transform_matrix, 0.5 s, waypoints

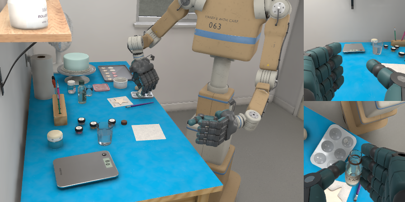R 285 -357 77, -12 21 -97, 30 94 16, 30, tips 0 -31 179, 43 25 183, 14 25 183, -14 25 183, -43 25 183. L 629 74 123, 73 -69 0, -69 -73 -1, 53, tips 0 41 181, 43 -38 183, 14 -38 183, -14 -38 183, -43 -38 183. Camera 1689 341 730, -82 -38 -42, -45 89 7
right matrix: -0.948 0.296 -0.116 0.285 0.268 0.941 0.207 -0.357 0.170 0.165 -0.972 0.077; gripper: 0.030; thumb: 0.000 -0.031 0.179; index: 0.043 0.025 0.183; middle: 0.014 0.025 0.183; ring: -0.014 0.025 0.183; little: -0.043 0.025 0.183
left matrix: -0.009 -0.687 0.726 0.629 -0.004 -0.726 -0.687 0.074 1.000 -0.009 0.004 0.123; gripper: 0.053; thumb: 0.000 0.041 0.181; index: 0.043 -0.038 0.183; middle: 0.014 -0.038 0.183; ring: -0.014 -0.038 0.183; little: -0.043 -0.038 0.183

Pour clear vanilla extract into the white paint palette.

right matrix: -0.948 0.297 -0.116 0.284 0.270 0.941 0.204 -0.358 0.170 0.161 -0.972 0.071; gripper: 0.015; thumb: 0.000 -0.011 0.173; index: 0.043 0.015 0.180; middle: 0.014 0.013 0.179; ring: -0.014 0.015 0.180; little: -0.043 0.015 0.180
left matrix: -0.011 -0.684 0.729 0.629 -0.004 -0.729 -0.684 0.074 1.000 -0.011 0.005 0.123; gripper: 0.054; index: 0.043 -0.037 0.183; middle: 0.014 -0.037 0.183; little: -0.043 -0.037 0.183
